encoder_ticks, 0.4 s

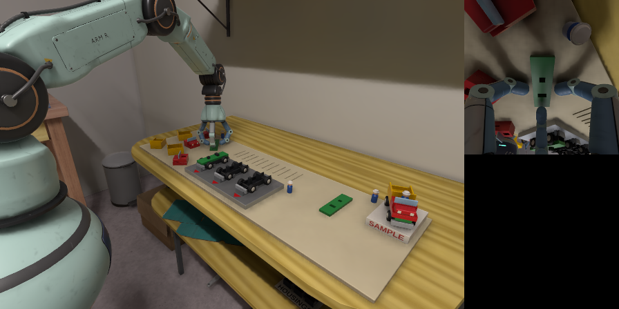R joints -24 59 62 -9 65 101, 541 224 15, -15 -16 -98, 31 -94 11, 44, tips 0 -30 133, 26 15 132, -26 15 132. Torso joints 290. Base. Camera -1 -508 384, 59 69 -41, 75 -66 -2
1778,2719,2753,1949,2783,3197,44,0,-30,133,26,15,132,-26,15,132,290,0,0,2048

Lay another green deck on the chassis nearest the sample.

1778,2723,2750,1949,2781,3197,30,0,-20,133,18,11,132,-18,10,132,290,0,0,2048
